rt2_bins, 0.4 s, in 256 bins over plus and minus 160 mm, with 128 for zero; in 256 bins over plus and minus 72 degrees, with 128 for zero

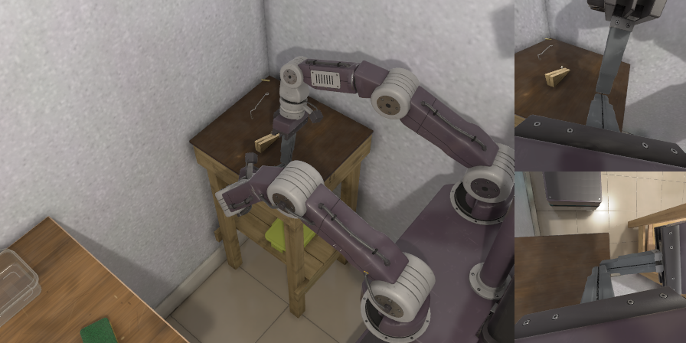R 540 -18 871, -5 27 -96, -17 95 27, 1. L 536 4 847, 15 -85 -50, -98 -17 0, 0. Camera -143 733 2053, 47 -43 -77, -74 -66 -8

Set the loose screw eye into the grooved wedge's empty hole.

0 128 128 128 128 128 128 255 128 128 128 128 128 128 162
